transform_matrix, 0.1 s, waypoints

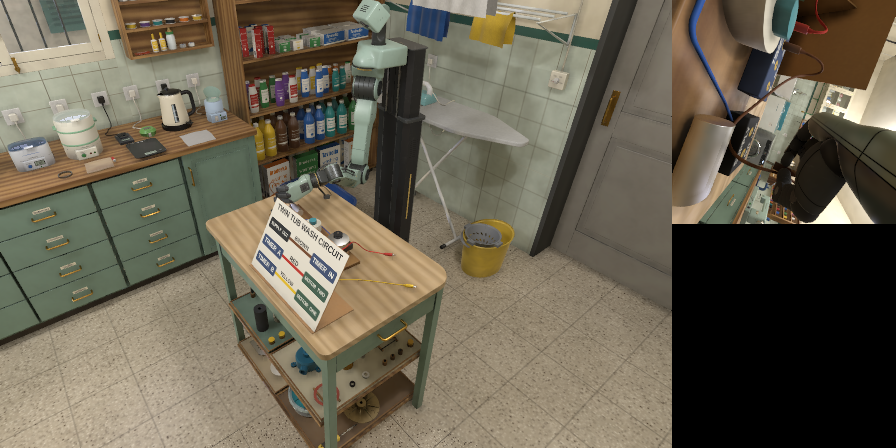R 632 183 118, 64 -70 -31, 75 66 7, 0, tips 22 42 129, 25 66 132, 8 54 75, -14 53 67. Base. Camera 1125 1675 1077, -38 -72 -58, -88 47 -1
matrix: -0.155 0.751 0.641 0.632 0.279 0.656 -0.701 0.183 -0.948 0.070 -0.311 0.118; gripper: 0.000; thumb: 0.022 0.042 0.129; index: 0.025 0.066 0.132; middle: 0.008 0.054 0.075; ring: -0.014 0.053 0.067
base: 0.000 0.000 0.000

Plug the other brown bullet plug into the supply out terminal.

matrix: -0.150 0.751 0.643 0.632 0.293 0.655 -0.696 0.183 -0.944 0.084 -0.318 0.111; thumb: 0.024 0.054 0.123; index: 0.027 0.055 0.126; ring: -0.013 0.052 0.067
